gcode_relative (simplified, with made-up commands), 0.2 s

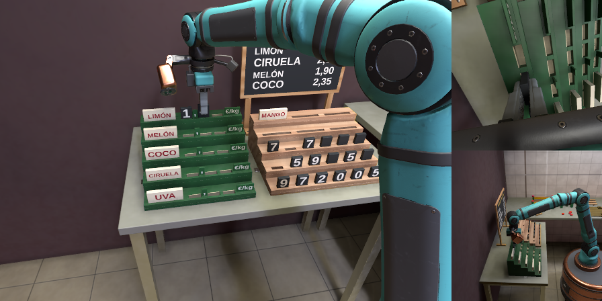R 576 535 137, -1 -1 -100, -91 -42 1, 10. Camera -169 280 526, 80 20 -57, 25 -97 2

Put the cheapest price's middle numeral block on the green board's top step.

G91 G1 X-0.5 Y0.3 Z-3.8 A0.0 B0.0 C0.0 S0.0
